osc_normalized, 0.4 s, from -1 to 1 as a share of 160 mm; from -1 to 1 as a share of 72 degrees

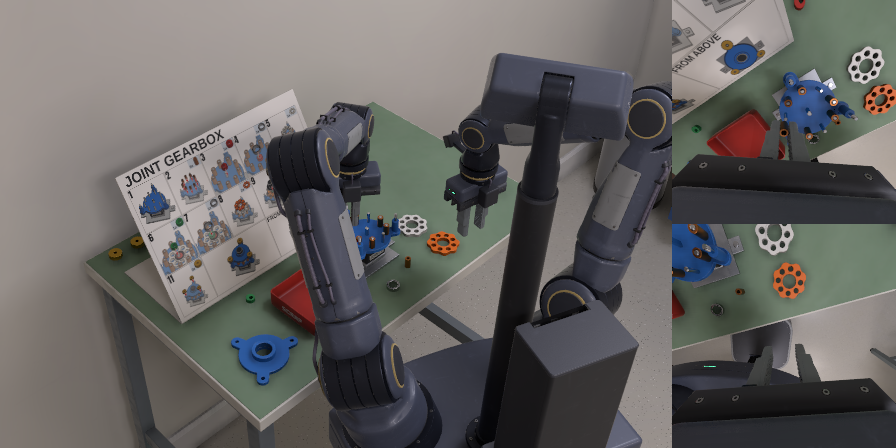R 335 -149 132, 0 0 -100, 19 -98 0, 30. L 456 51 118, 0 1 -100, -27 -96 -1, 11. Base. Camera -775 595 1282, 69 -29 -66, -39 -92 0

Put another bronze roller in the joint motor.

[0.000, 0.000, 0.000, 0.000, 0.000, 0.000, 0.46, 0.008, -0.020, -0.020, 0.000, 0.000, 0.000, 1.00, 0.000, 0.000, 0.000]
